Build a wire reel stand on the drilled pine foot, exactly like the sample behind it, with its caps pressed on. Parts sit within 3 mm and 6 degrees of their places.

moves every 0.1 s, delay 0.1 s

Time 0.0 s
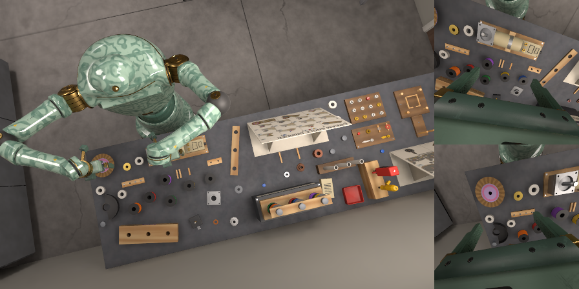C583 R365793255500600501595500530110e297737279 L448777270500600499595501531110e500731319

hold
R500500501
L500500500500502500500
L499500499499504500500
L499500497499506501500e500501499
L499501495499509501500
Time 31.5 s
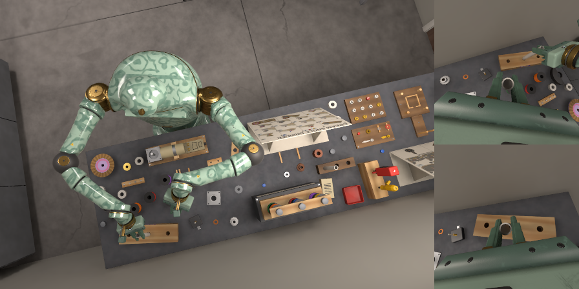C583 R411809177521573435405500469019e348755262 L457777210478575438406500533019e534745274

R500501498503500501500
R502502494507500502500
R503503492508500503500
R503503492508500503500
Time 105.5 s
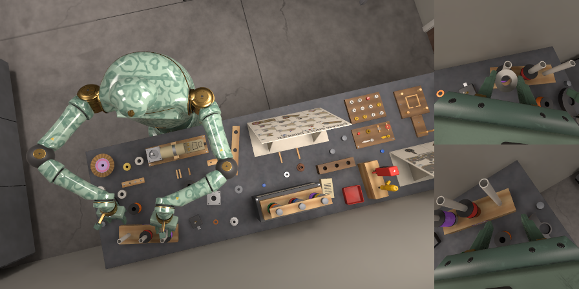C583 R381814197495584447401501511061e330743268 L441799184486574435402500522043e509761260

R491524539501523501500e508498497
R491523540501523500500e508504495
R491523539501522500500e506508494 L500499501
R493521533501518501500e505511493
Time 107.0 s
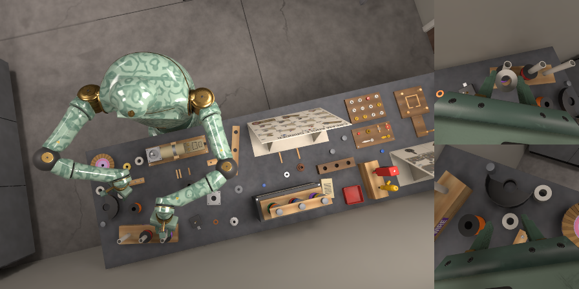C583 R375832225467585458422500562061e335745265 L441799184485574435402500522043e509761259

hold
L500499500
hold
L498500496498500500500
L496502487494500501500
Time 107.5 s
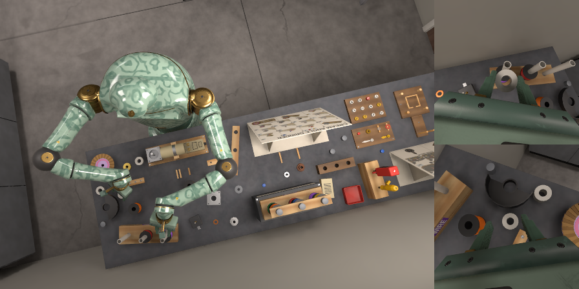C583 R375832225467585458422500562061e335745265 L441799184486574435402500522043e509761259

L495504480492501502500
L495504478491501503500
L496504483493500502500
L498505492496500501500
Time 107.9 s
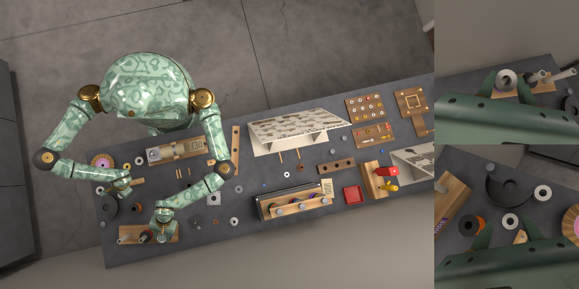C583 R375832225467585458422500562061e335745265 L439801176484567428403500522043e507765258

L499504497
L500502497
L499501497503500500500
L500502499508499498500
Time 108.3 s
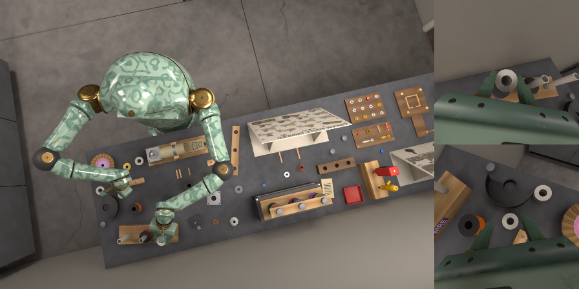C583 R375832225467585458421500562061e335745265 L439803174483565426403500522043e506767258

L500503500512500497500
L499503500514500496500
L500504500514500496500
L500504501513500497500
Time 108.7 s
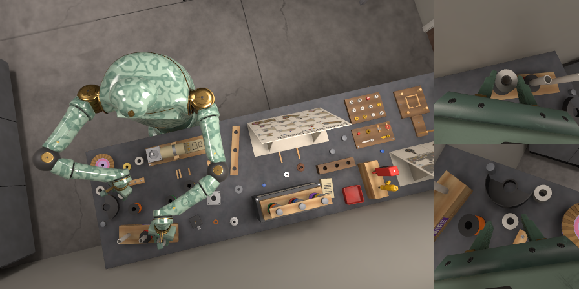C583 R375832225467585458422500562061e335745265 L439805173486577437402500522043e499765256

L500503501509500498500
L500501501504500498500
hold
hold
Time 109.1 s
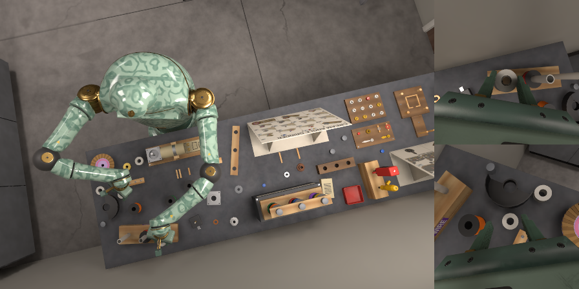C583 R375832225467585458422500562061e335745265 L439806173489585449403500522043e493764255

hold
R497514498 L501519503e504505500
R494527496e496527493 L502537505500500501500
R495530497e493534493 L501537503
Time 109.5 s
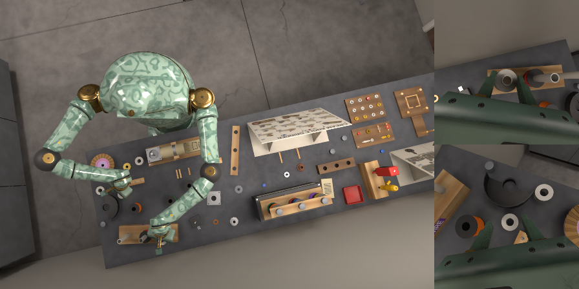C583 R374836224467585458422500562061e335747264 L439812174489585449402500522043e493765255

R497525499500500500500 L500526502
R499516501 L500512502
R501507501
R501503500
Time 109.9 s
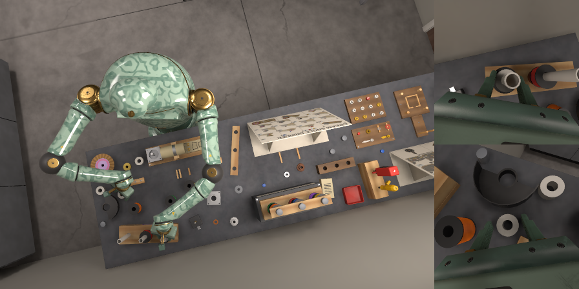C583 R373845224467585458422500562061e333757262 L439821175488585449402500522043e495771255

R500501500
hold
R500499501500500500460
R500499501500500500460
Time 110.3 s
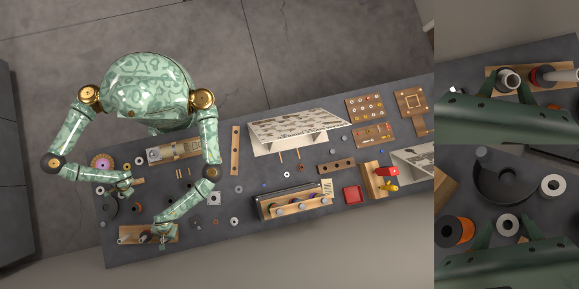C583 R373846223467585458422500562061e333758262 L439821175488585449403500522043e495771255

R500499500500500500460
R500500500500500500490
R500500500500500500490
R500499501500500500490
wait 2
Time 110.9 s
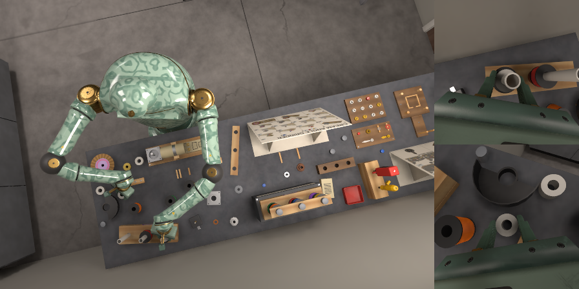C583 R373846224467585459422500562044e333758262 L439821175488585449403500522043e495771255

R500500500
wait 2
R500491501 L500500500500500500518
R500481501 L500499501
R500474500 L502494508
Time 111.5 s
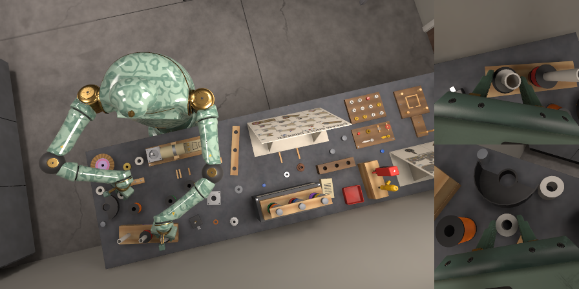C583 R373843224467585458422500562044e333757262 L439821175488585449403500522061e495771255

R501469498500498500500 L505487517
R503463487498492501500 L508478527
R507461475496484501500 L509475534500499500513
R509464466495479501500 L511486533500496500500
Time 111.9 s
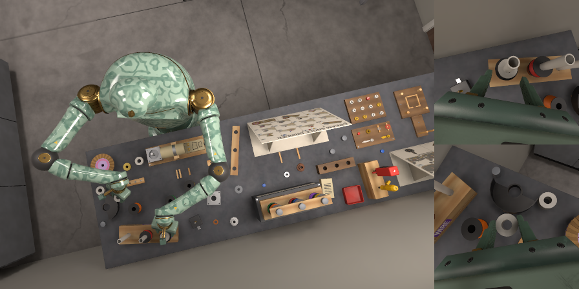C583 R374829219471584454416501555044e330750265 L441814183488585448402500522073e502767256

R510467461495476501500 L512502530501492500500
R511470459495475501500 L516512533501489499500
R511470459494475501500 L519515540501486499500
R512469460493475501500 L521516545501485500500
